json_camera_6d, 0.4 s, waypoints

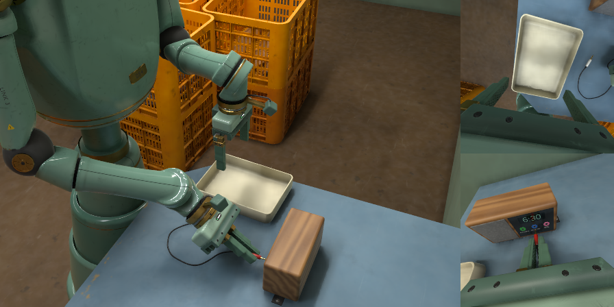R 44 210 1080, 75 65 10, -41 58 -70, 7. L 7 -9 1223, 1 77 64, -46 57 -68, 110. Camera 892, -1 -77 -64
{"right": {"position": [0.044, 0.210, 1.080], "rotation": [0.518, -0.488, -0.702, -0.410, 0.579, -0.705], "gripper": 0.007}, "left": {"position": [0.007, -0.009, 1.223], "rotation": [0.890, 0.284, -0.357, -0.456, 0.573, -0.682], "gripper": 0.110}}

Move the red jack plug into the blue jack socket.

{"right": {"position": [0.049, 0.211, 1.077], "rotation": [0.519, -0.487, -0.703, -0.411, 0.579, -0.704], "gripper": 0.000}, "left": {"position": [0.007, -0.009, 1.223], "rotation": [0.890, 0.284, -0.357, -0.456, 0.572, -0.682], "gripper": 0.110}}
